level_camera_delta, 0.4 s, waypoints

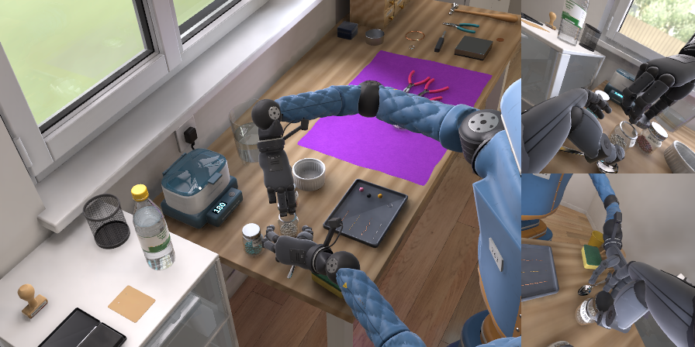R -35 992 997, 0 100 0, 11 0 -99, 35, tips 17 19 124, 26 72 125, 6 70 124, -14 43 56. L -32 1038 944, -3 44 90, 100 0 4, 64, tips 17 -6 124, 27 -87 125, 6 -87 125, -13 -40 67. Camera 1847, -6 66 74, 100 10 0

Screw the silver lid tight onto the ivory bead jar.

R500500500500500500485t503526494i499486497m500488496r500500500 L499532553500500500501t500501500i500500500m500500500r500500500
